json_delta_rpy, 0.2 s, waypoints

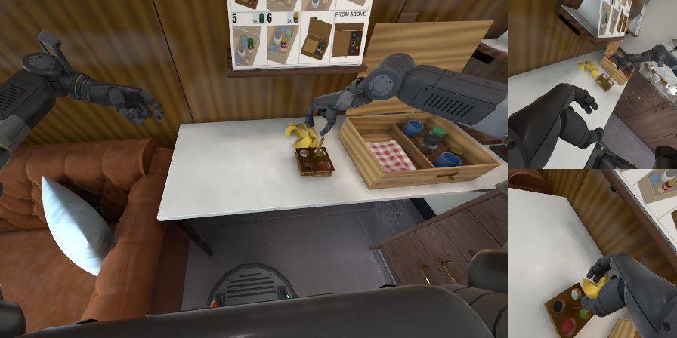R 508 -253 221, 0 0 -100, 86 51 0, 34, tips 15 23 124, 24 71 125, 6 72 125, -10 40 66, -22 39 60. L 494 235 302, -67 -61 -43, -73 65 20, 34, tips 15 -22 124, 24 -71 125, 6 -71 125, -10 -41 66, -21 -39 60. Base. Camera 85 -7 583, 60 -6 -80, -9 -100 0

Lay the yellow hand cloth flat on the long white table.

{"right": {"position": {"x": 24.1, "y": 0.8, "z": -19.1}, "thumb": {"thumb_x": 0.1, "thumb_y": -0.2, "thumb_z": 0.0}, "index": {"index_x": 0.0, "index_y": 0.1, "index_z": 0.0}, "middle": {"middle_x": 0.0, "middle_y": 0.1, "middle_z": 0.0}, "ring": {"ring_x": -0.1, "ring_y": 0.1, "ring_z": -0.8}, "little": {"little_x": 0.1, "little_y": 0.0, "little_z": -0.2}}, "left": {"position": {"x": 0.2, "y": 0.2, "z": -0.2}, "thumb": {"thumb_x": 0.1, "thumb_y": 0.2, "thumb_z": 0.0}, "index": {"index_x": 0.0, "index_y": -0.1, "index_z": 0.0}, "middle": {"middle_x": 0.0, "middle_y": -0.1, "middle_z": 0.0}, "ring": {"ring_x": 0.0, "ring_y": -0.1, "ring_z": -0.2}, "little": {"little_x": 0.6, "little_y": -0.1, "little_z": -0.6}}}
